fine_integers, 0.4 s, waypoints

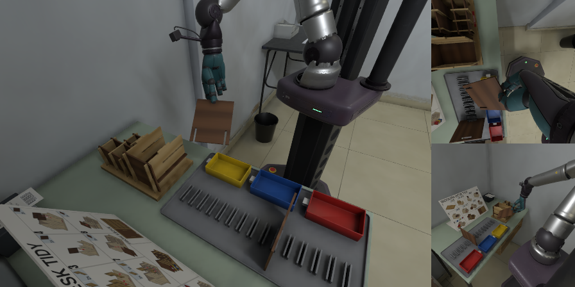R 428 -107 232, 33 72 -61, -21 -57 -80, 0, tips 18 48 120, 21 63 126, 3 60 125, -10 40 66, -21 39 59. Base. Camera 767 361 558, -44 -61 -66, -79 61 -5
42845,-10689,23181,-21929,4242,-2574,0,1753,4757,12027,2080,6322,12602,338,6035,12492,-975,4006,6596,-2113,3912,5939,0,0,0

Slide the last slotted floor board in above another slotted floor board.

41383,-22941,19038,-17387,5906,-6665,0,1721,5656,11605,2026,5687,12505,371,5619,12319,-984,4019,6565,-2098,3932,5936,-2,-3,0
